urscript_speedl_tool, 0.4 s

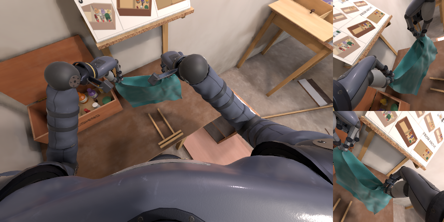R 1 443 366, -8 98 19, -35 -21 91, 0, tips 14 38 126, 24 53 126, 6 53 126, -10 43 56, -22 42 51. L -191 446 345, 8 98 19, -36 21 -91, 0, tips 15 -37 125, 25 -46 124, 6 -50 125, -10 -43 56, -22 -42 51. Base. Head -6 66. Camera 782, 0 91 41, 100 0 0

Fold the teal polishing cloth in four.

speedl(in_tool([0.003, 0.000, 0.001, 0.00, 0.00, 0.00]), a=5) # right
rq_move(254) # right
set_thumb([0.000, 0.000, 0.000]) # right
set_index([0.000, 0.000, 0.000]) # right
set_middle([0.000, 0.000, 0.000]) # right
set_ring([0.000, 0.000, 0.000]) # right
set_little([0.000, 0.000, 0.000]) # right
speedl(in_tool([-0.003, 0.002, -0.001, 0.00, 0.00, 0.00]), a=5) # left
rq_move(255) # left
set_thumb([0.000, 0.000, 0.000]) # left
set_index([0.000, 0.000, 0.000]) # left
set_middle([0.000, 0.000, 0.000]) # left
set_ring([0.000, 0.000, 0.000]) # left
set_little([0.000, 0.000, 0.000]) # left
set_base([0.000, 0.000, 0.488])
set_head([0.00, 0.00])
